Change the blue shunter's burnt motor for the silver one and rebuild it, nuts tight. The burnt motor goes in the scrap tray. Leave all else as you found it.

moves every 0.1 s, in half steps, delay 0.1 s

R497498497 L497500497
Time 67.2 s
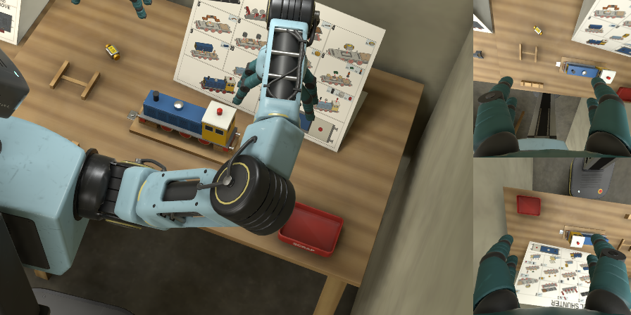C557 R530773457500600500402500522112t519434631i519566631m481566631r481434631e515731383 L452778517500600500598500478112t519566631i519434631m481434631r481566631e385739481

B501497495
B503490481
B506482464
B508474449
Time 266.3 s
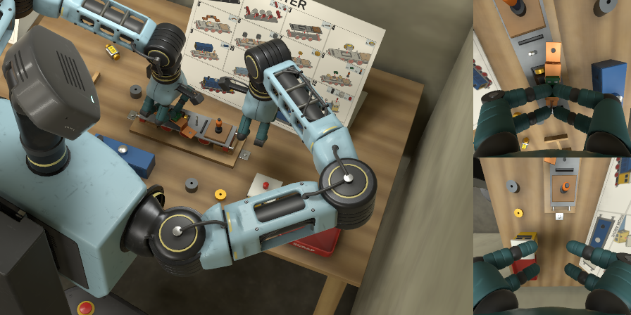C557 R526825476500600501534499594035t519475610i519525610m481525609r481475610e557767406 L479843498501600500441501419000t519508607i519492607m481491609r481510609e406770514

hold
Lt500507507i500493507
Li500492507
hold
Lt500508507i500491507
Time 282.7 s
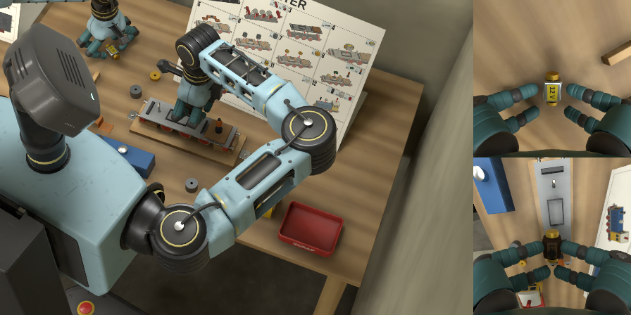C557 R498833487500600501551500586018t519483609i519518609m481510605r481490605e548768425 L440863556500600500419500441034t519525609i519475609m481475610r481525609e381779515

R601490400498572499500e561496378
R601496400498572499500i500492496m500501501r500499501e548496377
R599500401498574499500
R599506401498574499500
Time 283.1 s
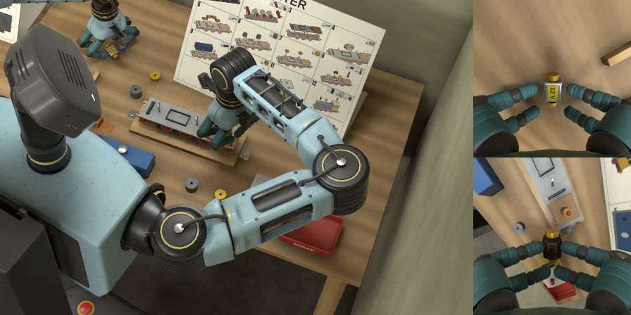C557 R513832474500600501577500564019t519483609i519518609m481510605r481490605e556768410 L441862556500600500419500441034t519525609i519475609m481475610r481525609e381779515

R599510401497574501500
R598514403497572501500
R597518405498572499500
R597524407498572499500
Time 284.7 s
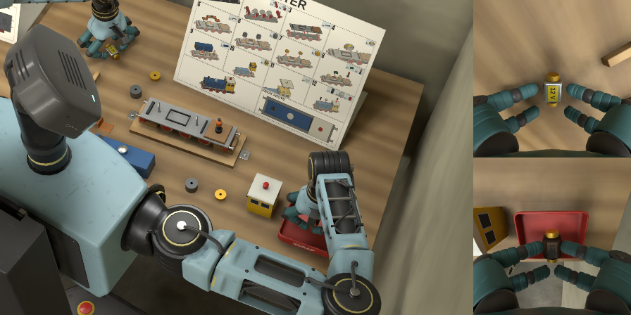C557 R555850435500600500594500465019t519483609i519518609m481510606r481489606e555778360 L441862555500600500419500441034t519525609i519475609m481475610r481525609e382779515

hold
hold
R497498501 L496500499
R497498503
hold
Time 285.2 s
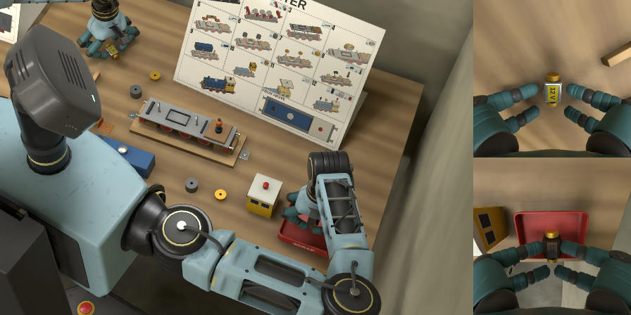C557 R555850435500600500594500465019t519483609i519518609m481510606r481489606e555778360 L441862555500600500419500441034t519525609i519475609m481475610r481525609e382779515

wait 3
L498498499
hold
hold
R497510497
R497522497
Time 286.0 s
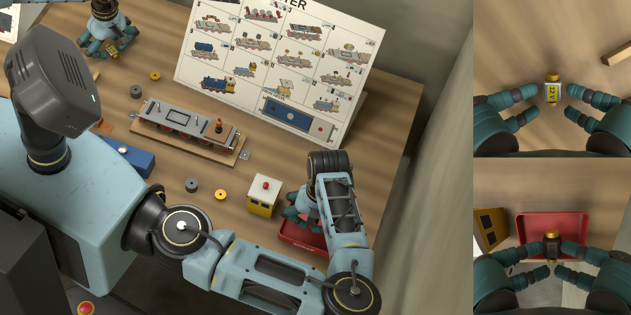C557 R555850436500600500594500465019t519483609i519518609m481510606r481489606e555778360 L440862556500600500419500441034t519525609i519475609m481475610r481525609e381779515

R496536499
R498544499
R498544499
R499540497500500500500
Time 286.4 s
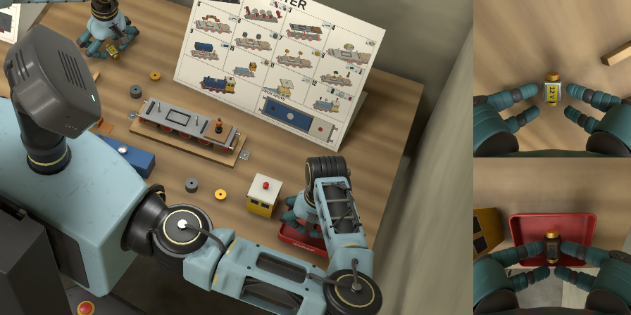C557 R555857435500600500594500465019t519483609i519518609m481510606r481489606e555779362 L440862556500600500419500441034t519525609i519475609m481475610r481525609e381779515

R499530497
R499522497
R498514499
hold
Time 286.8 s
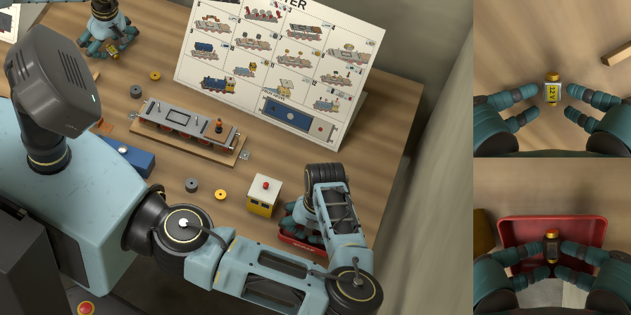C557 R555861435500600500594500465019t519483609i519518609m481510606r481489606e556779363 L440862556500600500419500441034t519525609i519475609m481475610r481525609e381779515

hold
hold
Rt500503498i500494496 Lt500495500i500506500m500506500r500495500
Rt500501500i500498499 Li500510500m500510500
Rt500499500i500501500m500501500r500499500 Lt500495500i500505500m500504500r500495500
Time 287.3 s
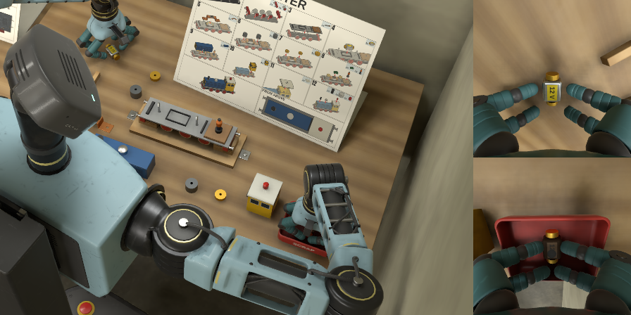C557 R555861435500600500594500465019t519483609i519518609m481510606r481489606e556779363 L440862556500600500419500441032t519524609i519476609m481476610r481524609e381779515

Rt500497500i500503500m500503500r500497500 Lt500495500i500505500m500506500r500495500
Rt500495500i500505500m500506500r500494500 Lt500495500i500503500r500495500
Rt500491501i500509502m500513503r500488503 Lt500494496i500511493m500510493r500491494
Rt500494501i500506502r500488504 Lt500489491i500519485m500517486r500484487
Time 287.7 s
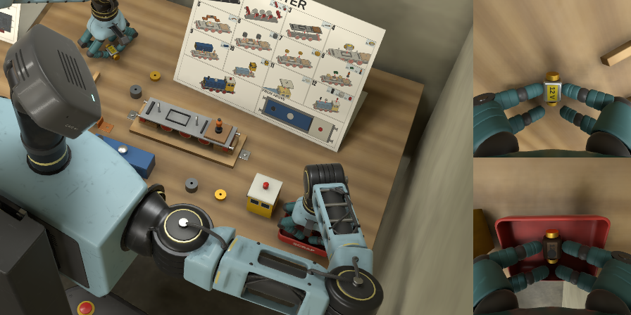C557 R555861435500600500594500465027t519479610i519522609m481514606r481486606e556779363 L440862556500600500419500441020t519518610i519482610m481484609r481517609e381779515

Ri500503501m500509504 Lt500488489i500521482m500517485r500484485
Rm500505502r500495502 Lt500490493i500517487m500508494r500492494
Rr500497501 Lt500493495i500514489m500500502r500500501
Lt500494496i500513491m500498503r500502502
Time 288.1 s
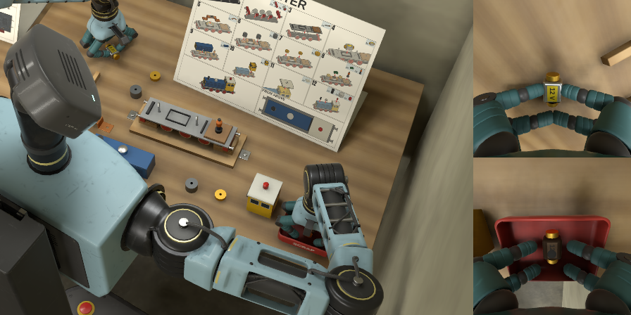C557 R555861436500600500594500465036t519474610i519526611m481525610r481475610e556779363 L440863556500600500419500441017t519517607i519483609m481495601r481507601e381779515

Lt500495497i500511492m500498503r500502502
R499496497 Li500510493m500498502r500502502
R499486497
R498470499 Lt500495497m500499500
R494446500
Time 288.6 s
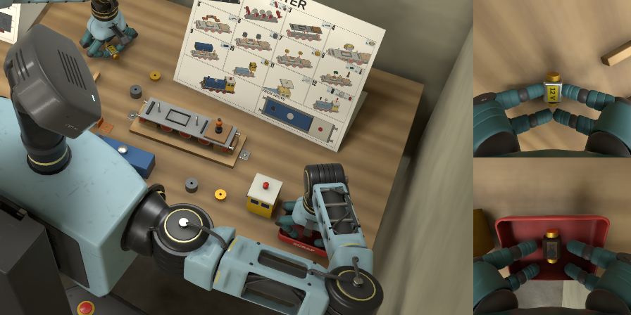C557 R555860435500600500594500465036t519474610i519526611m481525610r481474610e556779363 L440863556500600500419500441018t519518608i519483609m481493604r481509604e381779515

R487426501
R466410510 Lt500494497i500511492m500501499r500499499
R441404520
R414414528 Lt500491496i500514491m500503499r500496498
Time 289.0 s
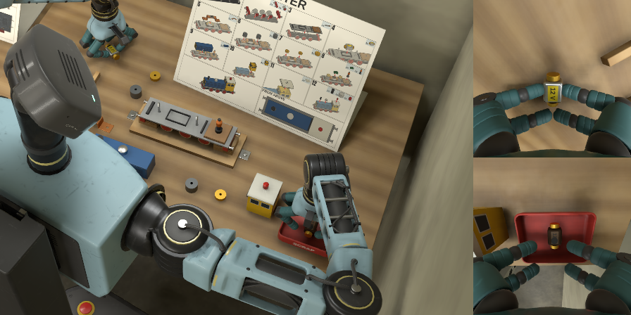C557 R552849436500600501594500465036t519474610i519526611m481525610r481474610e555778361 L440862556500600500419500441018t519518608i519484609m481493603r481509604e381779515

R392430535e519478555 Le501502503
R379450541 Lr500498499
R371468544 L498496499t500493496i500513492m500501500r500500501
R367486544 L498486499t500494497i500511493m500499501r500501501
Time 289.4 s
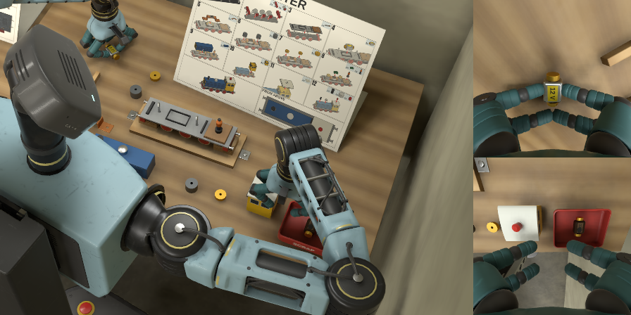C557 R535838442501600500594500465036t519474610i519526611m481525610r481474610e558774371 L440863556500600500419500441018t519518608i519484609m481494603r481507603e381779515

R362500545 L499470497t500495498i500510494m500498502r500502502
R363512543e503482641 L504452491500494500500r500502501
R365522544 L507440481500482500500t500495498i500509495m500498501r500502501
R370534541 L516434463500450500500t500495498i500508495m500498501r500502501
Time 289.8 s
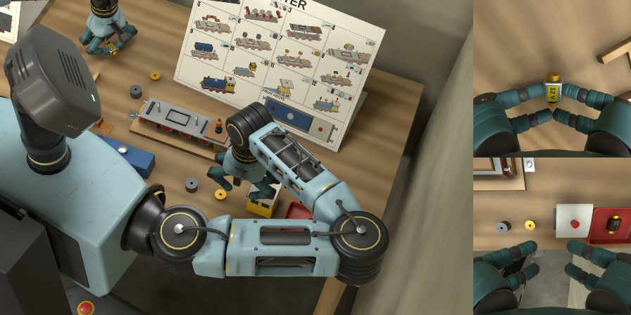C557 R517837449501600500594499465036t519474610i519526611m481525610r481474610e560772387 L441859555500600500420500441018t519518609i519483609m481493605r481509605e380778515

R378544538 L526436444500418500500r500502501
R400550530 L533444431500394500500e501464498
R425552522e474562578 L535452426500380500500e504472500
R452546513e481574542 L539460423498376499500t500495497i500509495e509476499
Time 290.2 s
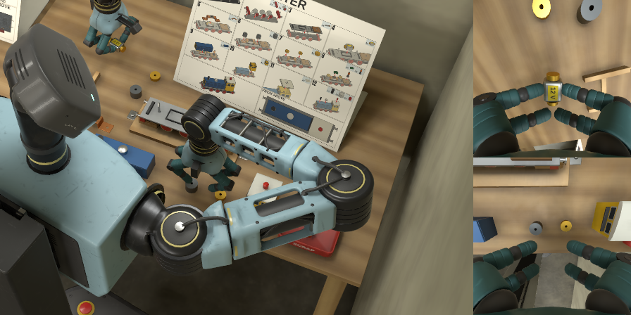C557 R496845456501600499594499465036t519474610i519526611m481525610r481474610e555775413 L445848547500600501454501411019t519518609i519483609m481491605r481511606e378771515

R470538505e488568519 L541466422498374499500r500499500e515478500
R485526500e493542506 L546470421498374499500m500501500e523478501
L548472422500374500500e530478501
L550474423500374500500e536480501
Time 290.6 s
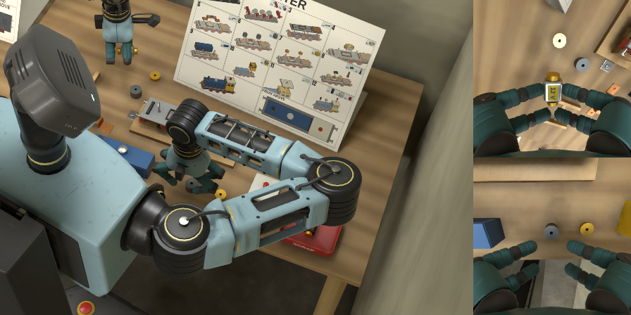C557 R491850457500600499594500465036t519474610i519526611m481525610r481474610e554783415 L451843536500600500514500401019t519518609i519483609m481491605r481511606e380768515

L554476422500374500500e545480500
L556478423501374498500
L557480426501374498500
L560482429501374498500i500508495m500499500r500501500
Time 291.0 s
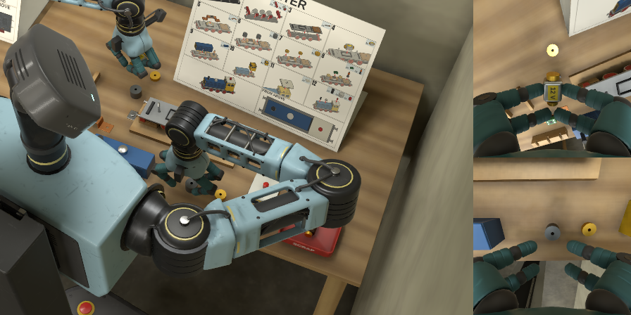C557 R491851457500600500594500465036t519474610i519526611m481525610r481474610e554784415 L461839523499600501580501440019t519518609i519483609m481492605r481510606e388764515

L562484430498374499500i500508496
L563488432498374499500e568480490
L562492436498374499500
L561496438501374498500
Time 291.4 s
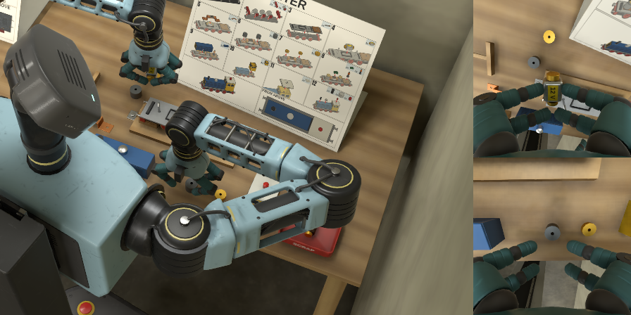C557 R491851457500600500594500465036t519474610i519526611m481525610r481474610e554784415 L471837512499600500600501507019t519518609i519483610m481491605r481511606e399761514

L559500442501376498500
L559508444501378498500i500509495
L555518448500384500500
L545530455500402500500r500499500
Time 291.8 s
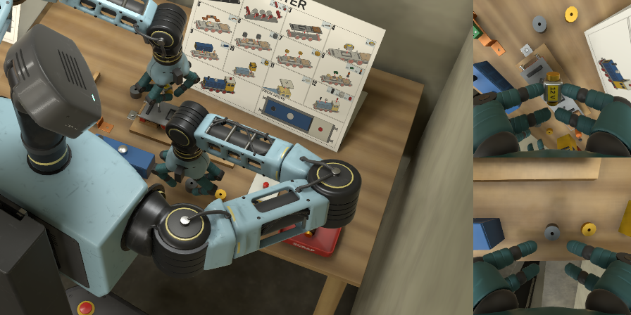C557 R491851457500600500594500465036t519474610i519526611m481525610r481474610e554784415 L481837503500600500572500569019t519518609i519483610m481491605r481511606e410760511

L535538466501424498500
L522538476501450498500
L510534485501472498500
L503522493
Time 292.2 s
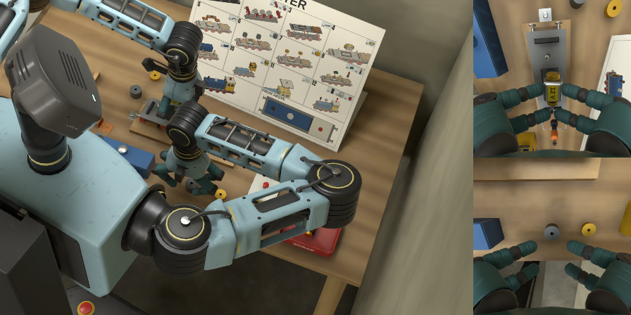C557 R491851457500600500594500465036t519474610i519526611m481525610r481474610e554784415 L487843497499600500539500592019t519518609i519483610m481491605r481510606e417762509

hold
hold
hold
hold
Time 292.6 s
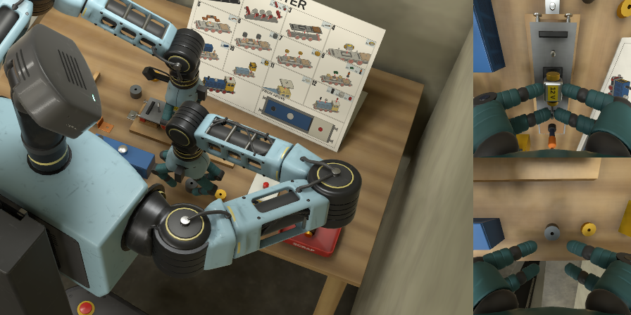C557 R491851457500600500594500465036t519474610i519526611m481525610r481474610e554784415 L488845497500600500535500594019t519518609i519483610m481491605r481510606e417763509

hold
hold
Li500508495r500501500
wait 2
L498500499499500497500
L501500498497500497500
L501500498496500494500i500509495
L501500498
L499506497498500495500r500499500
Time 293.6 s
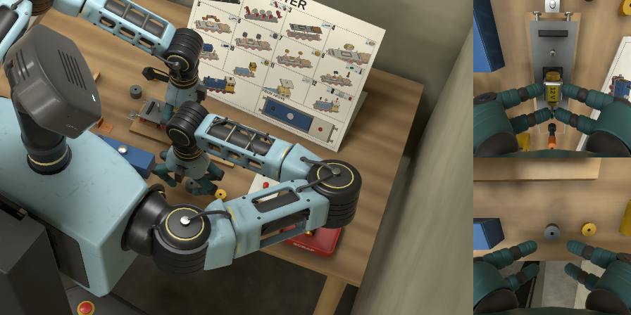C557 R491851457500600500594500465036t519474610i519526611m481525610r481474610e554784415 L488846497501600499535500594019t519518609i519483610m481491605r481511606e416764509

L498514499
hold
L498508499
L498504499
